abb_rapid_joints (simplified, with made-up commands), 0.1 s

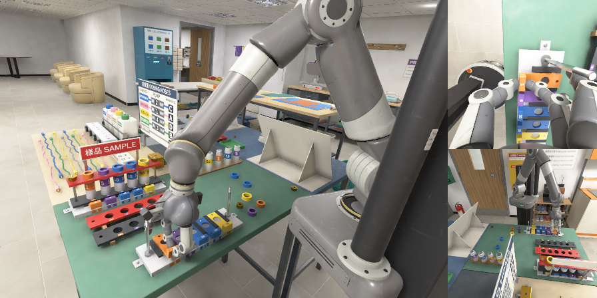R joints -67 27 3 118 -7 33 40, 218 471 859, 0 11 -99, 94 35 4, 9, tips 0 -17 176, 30 94 176, 0 15 178, -30 95 176. Torso joints 725. Base. Camera -275 549 1347, 86 -35 -37, -35 -94 8
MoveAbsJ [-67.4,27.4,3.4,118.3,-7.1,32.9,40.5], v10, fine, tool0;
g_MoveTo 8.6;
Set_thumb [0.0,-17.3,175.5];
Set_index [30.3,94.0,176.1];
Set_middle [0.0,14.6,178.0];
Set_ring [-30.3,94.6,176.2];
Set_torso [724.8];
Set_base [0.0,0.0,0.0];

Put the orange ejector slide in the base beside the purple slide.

MoveAbsJ [-66.9,28.0,3.6,118.0,-6.9,33.1,39.9], v30, fine, tool0;
g_MoveTo 0.0;
Set_thumb [0.0,-7.7,171.8];
Set_index [30.3,94.6,176.0];
Set_middle [0.0,0.5,172.2];
